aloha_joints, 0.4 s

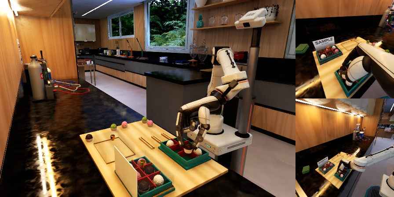R joints -51 14 92 -71 70 111, 602 415 88, 41 35 -84, 68 -73 3, 10, tips 23 44 176, 23 86 178, 10 64 89, -14 61 79, -31 59 72. Torso joints 364. Camera 1005 894 425, -43 -86 -27, -89 45 0
[-0.889, 0.239, 1.610, -1.238, 1.222, 1.934, 0.07, 0.023, 0.044, 0.176, 0.023, 0.086, 0.178, 0.010, 0.064, 0.089, -0.014, 0.061, 0.079, -0.031, 0.059, 0.072, 0.364]

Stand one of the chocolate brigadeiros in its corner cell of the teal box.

[-0.888, 0.241, 1.620, -1.240, 1.212, 1.947, 0.00, 0.024, 0.054, 0.173, 0.023, 0.076, 0.175, 0.010, 0.064, 0.089, -0.015, 0.062, 0.079, -0.030, 0.059, 0.072, 0.364]
